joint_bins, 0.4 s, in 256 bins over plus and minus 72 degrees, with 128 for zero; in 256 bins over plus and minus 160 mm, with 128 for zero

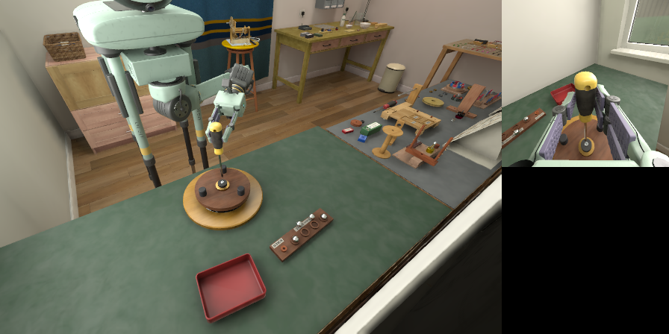R joints -109 90 62 139 46 39 24, 592 14 259, 63 -71 -32, -75 -66 -3, 32. Torso joints 599. Base. Camera 1083 -218 619, -61 43 -67, 56 83 2

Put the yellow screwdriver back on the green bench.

130 131 124 126 126 128 125 0 128 128 128 128
